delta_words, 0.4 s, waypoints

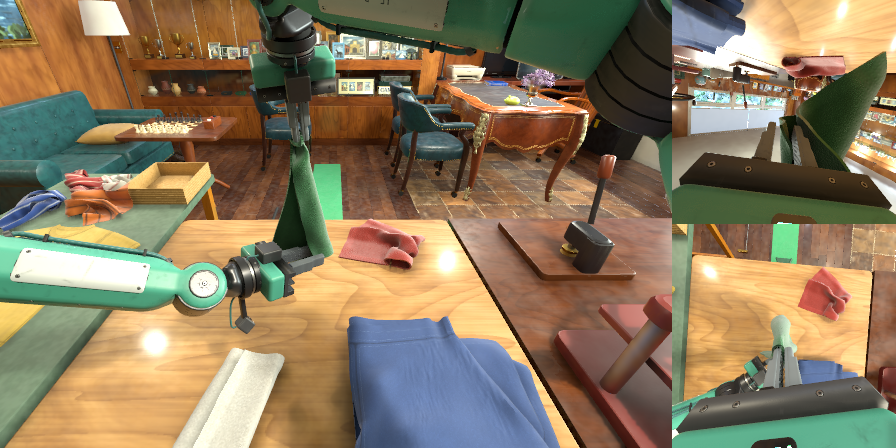R -59 143 510, 1 94 34, 97 -9 24, 4. L -45 366 468, 77 17 61, -62 -1 78, 25. Base. Head 0 32. Camera 1322, 0 53 85, 100 0 0

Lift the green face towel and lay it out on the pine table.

R right 0 tipaway 0 close 4 L right 0 tipaway 0 B500500500
